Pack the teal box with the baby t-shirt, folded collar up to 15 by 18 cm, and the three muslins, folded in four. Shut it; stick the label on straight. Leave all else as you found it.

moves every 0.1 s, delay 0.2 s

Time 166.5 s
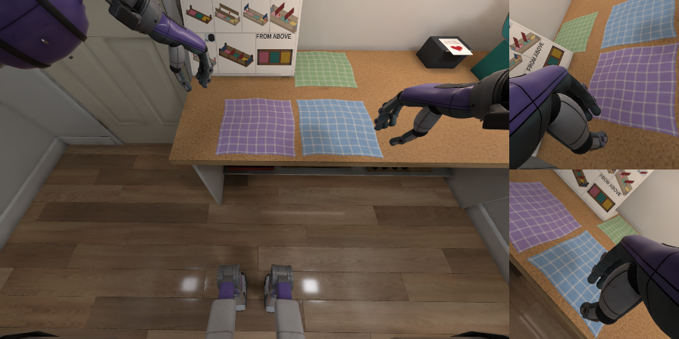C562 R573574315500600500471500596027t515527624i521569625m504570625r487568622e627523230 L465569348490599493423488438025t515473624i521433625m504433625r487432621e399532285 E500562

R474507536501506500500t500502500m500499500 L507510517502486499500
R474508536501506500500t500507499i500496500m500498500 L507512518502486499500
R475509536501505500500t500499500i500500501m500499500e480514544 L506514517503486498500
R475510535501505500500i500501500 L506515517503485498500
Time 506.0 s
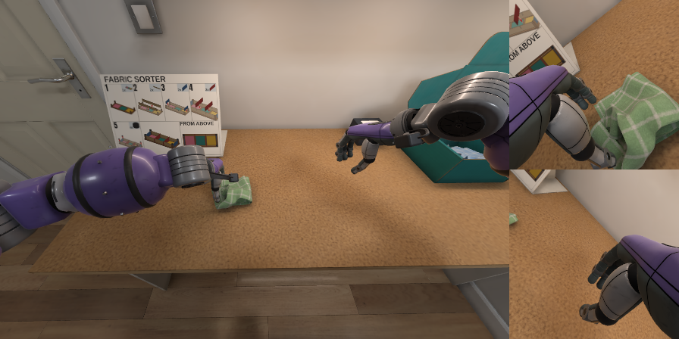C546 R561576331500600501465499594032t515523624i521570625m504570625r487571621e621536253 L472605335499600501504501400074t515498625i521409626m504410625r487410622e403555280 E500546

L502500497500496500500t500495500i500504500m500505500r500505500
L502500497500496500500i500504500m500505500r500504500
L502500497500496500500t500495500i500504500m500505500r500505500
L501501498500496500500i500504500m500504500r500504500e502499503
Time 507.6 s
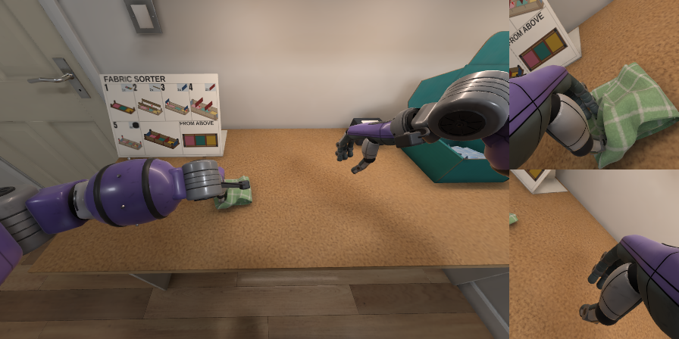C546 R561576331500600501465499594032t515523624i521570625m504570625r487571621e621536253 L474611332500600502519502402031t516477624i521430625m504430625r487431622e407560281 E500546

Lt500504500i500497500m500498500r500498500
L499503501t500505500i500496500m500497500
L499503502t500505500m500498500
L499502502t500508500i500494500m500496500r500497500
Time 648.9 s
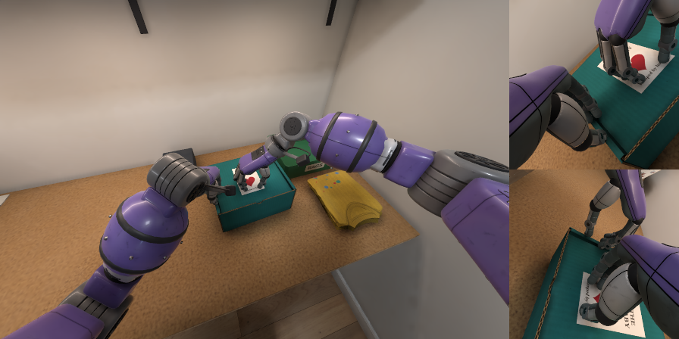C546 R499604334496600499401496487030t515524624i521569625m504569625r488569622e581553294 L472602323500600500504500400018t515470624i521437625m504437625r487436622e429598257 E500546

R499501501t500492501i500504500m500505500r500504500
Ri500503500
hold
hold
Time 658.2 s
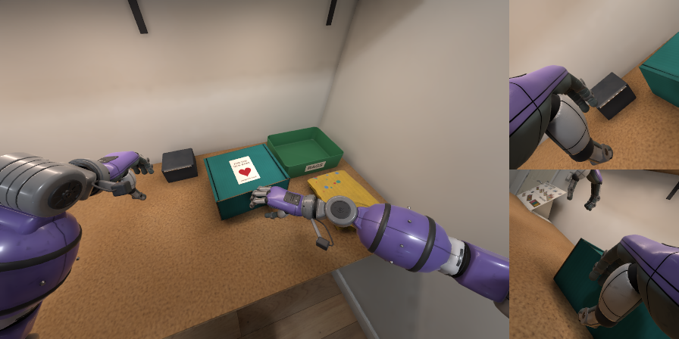C546 R506616320447582523425442532044t514517625i521577625m504577625r487579622e606574257 L429586322497598521514521403060t515491624i521416625m504416625r487415622e406592238 E500546

R524466499499502497500t500494500i500506500m500506500r500505500
R526462505498502497500
R526462510498503496500
R525465513497504495500
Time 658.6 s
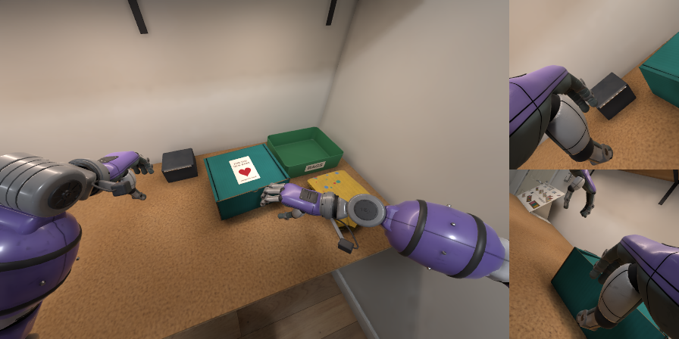C546 R515606316450583523424445534051t515513625i521580625m504580625r487581622e615563254 L429586322497598521514521403060t515491624i521416625m504416625r487415622e406592238 E500546

R525467516497505495500
R526469518497505495500
R523476516498504496500
R517484512498503497500e503488500
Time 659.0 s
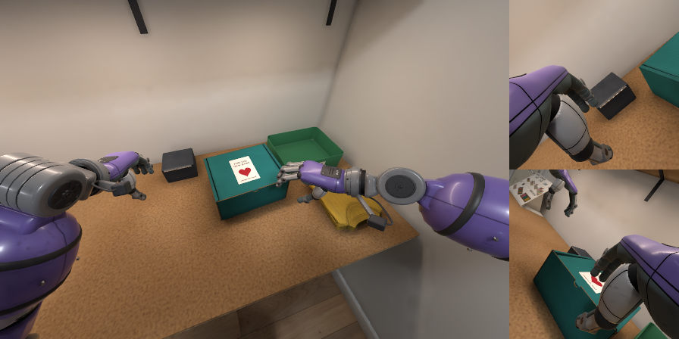C546 R526591321457587522422451540059t515510625i521584625m504584625r487585622e620551252 L429586322497598521514521403060t515491624i521416625m504416625r487415622e406592238 E500546

R509491507
hold
R501500500
hold
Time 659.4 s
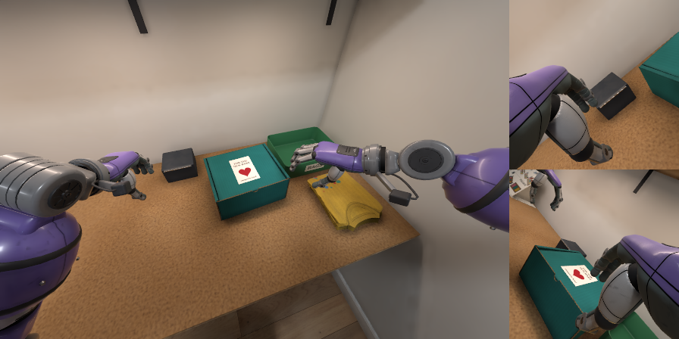C546 R534583326462590522422456545059t515510625i521584625m504584625r487585622e621545252 L429585322497598521514521403060t515491624i521416625m504416625r487415622e406592238 E500546

R500500500
hold
hold
hold
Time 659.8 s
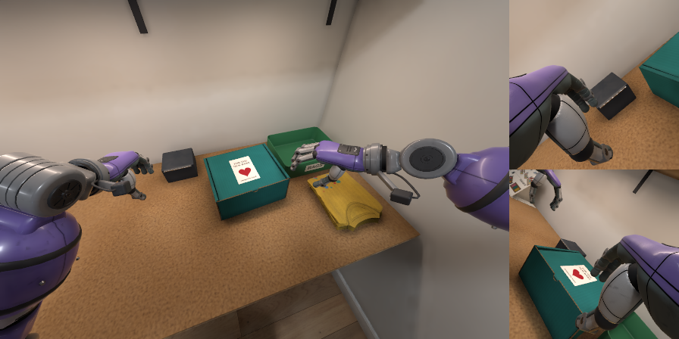C546 R534583326462590522422456545059t515510625i521584625m504584625r487585622e621545252 L429585322497598521514521403060t515491624i521416625m504416625r487415622e406592239 E500546

hold
hold
hold
hold
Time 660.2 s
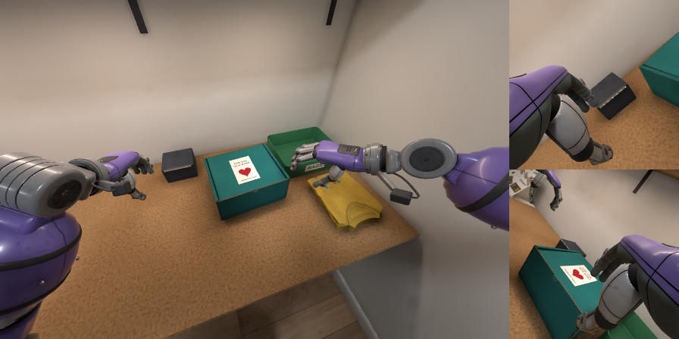C546 R534583326462590522422456545059t515510625i521584625m504584625r487585622e621545252 L429585322497598521514521403060t515491624i521416625m504416625r487415622e406592238 E500546

hold
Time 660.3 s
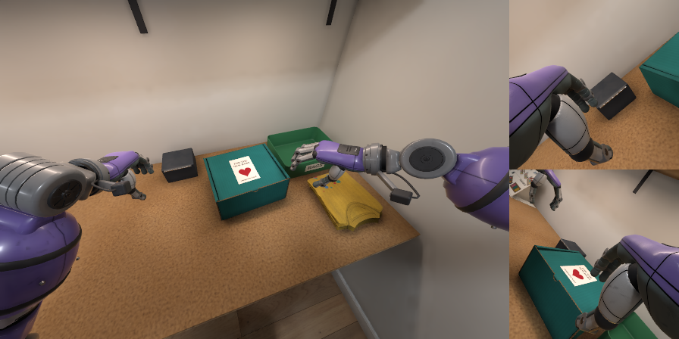C546 R534583326462590522422456545059t515510625i521584625m504584625r487585622e621545252 L429585322497598521514521403060t515491624i521416625m504416625r487415622e406592238 E500546

hold
hold
hold
hold
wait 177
done
